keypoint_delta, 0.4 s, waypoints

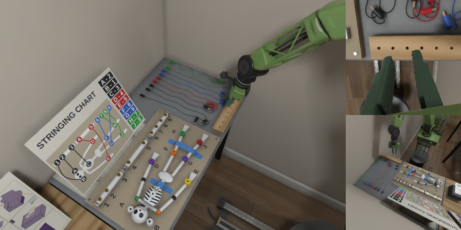R 246 854 717, -22 97 7, 30 0 95, 25. Base. Camera 979, 0 80 60, 100 0 0

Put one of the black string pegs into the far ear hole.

R459562499449476482418476477 B500500500
